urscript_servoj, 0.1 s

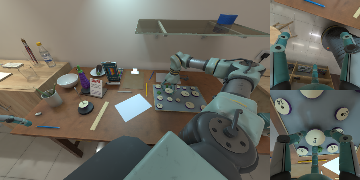R joints 95 93 -105 95 -120 96 56, 330 -603 38, 0 0 -100, -14 99 0, 54, tips 0 -35 146, 33 18 146, -29 16 146. L joints 108 41 -94 103 -113 115 -66, 479 199 211, 0 0 -100, 0 -100 0, 142, tips 0 82 147, 71 -41 147, -71 -41 147. Torso joints 257. Base. Head -41 43. Camera 87 -57 548, 55 -48 -69, -66 -75 0
servoj([1.6511, 1.6194, -1.8251, 1.6613, -2.0982, 1.6711, 0.9692]) # right
rq_move(157) # right
set_thumb([0.000, -0.035, 0.146]) # right
set_index([0.033, 0.018, 0.146]) # right
set_middle([-0.029, 0.016, 0.146]) # right
servoj([1.8853, 0.7122, -1.6485, 1.8031, -1.9790, 2.0112, -1.1473]) # left
rq_move(0) # left
set_thumb([0.000, 0.082, 0.147]) # left
set_index([0.071, -0.041, 0.147]) # left
set_middle([-0.071, -0.041, 0.147]) # left
set_torso([0.257])
set_base([0.000, 0.000, 0.0000])
set_head([-0.7189, 0.7513])

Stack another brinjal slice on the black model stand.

servoj([1.6865, 1.6291, -1.7440, 1.7292, -2.1654, 1.8296, 0.9550]) # right
rq_move(183) # right
set_thumb([0.000, -0.032, 0.146]) # right
set_index([0.029, 0.014, 0.145]) # right
set_middle([-0.024, 0.014, 0.145]) # right
set_base([0.000, 0.000, 0.0006])
